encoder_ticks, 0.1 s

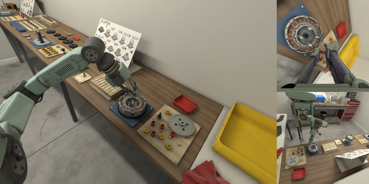R joints -82 72 61 127 92 86 -97, 679 83 148, 51 -36 -79, 67 -41 62, 16. Torso joints 618. Base. Camera 378 -246 547, 52 54 -66, 76 -64 8
1117,2864,2742,3491,3092,3024,939,16,618,0,0,2048

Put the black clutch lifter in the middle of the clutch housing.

1288,3009,2796,3376,3065,3115,821,16,618,0,0,2048
